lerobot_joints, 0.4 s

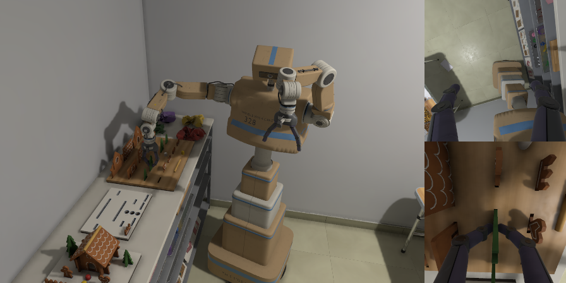R joints 105 57 -127 76 -67 13 1, 396 -513 46, 0 0 -100, -30 95 0, 4, tips 0 -11 147, 0 10 148. L joints 156 -1 -146 74 -66 76 -123, 399 187 400, 0 0 -100, 0 -100 0, 126, tips 0 75 146, 0 -74 147. Torso joints 539. Base. Camera 1567 453 1094, -77 -39 -51, -47 88 3
{"right_j1.pos": 105.3, "right_j2.pos": 57.0, "right_j3.pos": -127.4, "right_j4.pos": 75.9, "right_j5.pos": -67.1, "right_j6.pos": 13.5, "right_j7.pos": 1.4, "right_grip.pos": 3, "right_thumb_x.pos": 0.0, "right_thumb_y.pos": -10.7, "right_thumb_z.pos": 146.7, "right_index_x.pos": 0.0, "right_index_y.pos": 9.9, "right_index_z.pos": 147.8, "left_j1.pos": 155.8, "left_j2.pos": -1.3, "left_j3.pos": -145.5, "left_j4.pos": 74.3, "left_j5.pos": -65.6, "left_j6.pos": 75.9, "left_j7.pos": -122.6, "left_grip.pos": 100, "left_thumb_x.pos": 0.0, "left_thumb_y.pos": 74.6, "left_thumb_z.pos": 146.0, "left_index_x.pos": 0.0, "left_index_y.pos": -74.1, "left_index_z.pos": 146.5, "t1.pos": 538.9, "forward.pos": 0.0, "left.pos": 0.0, "turn_left.pos": 0.0}

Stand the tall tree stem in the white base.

{"right_j1.pos": 105.6, "right_j2.pos": 57.1, "right_j3.pos": -127.3, "right_j4.pos": 76.2, "right_j5.pos": -67.5, "right_j6.pos": 13.4, "right_j7.pos": 1.5, "right_grip.pos": 0, "right_thumb_x.pos": 0.0, "right_thumb_y.pos": 0.0, "right_thumb_z.pos": 141.5, "right_index_x.pos": 0.0, "right_index_y.pos": -7.4, "right_index_z.pos": 139.1, "left_j1.pos": 155.8, "left_j2.pos": -1.3, "left_j3.pos": -145.5, "left_j4.pos": 74.3, "left_j5.pos": -65.6, "left_j6.pos": 75.9, "left_j7.pos": -122.6, "left_grip.pos": 100, "left_thumb_x.pos": 0.0, "left_thumb_y.pos": 74.6, "left_thumb_z.pos": 146.0, "left_index_x.pos": 0.0, "left_index_y.pos": -74.1, "left_index_z.pos": 146.5, "t1.pos": 538.9, "forward.pos": 0.0, "left.pos": 0.0, "turn_left.pos": 0.0}
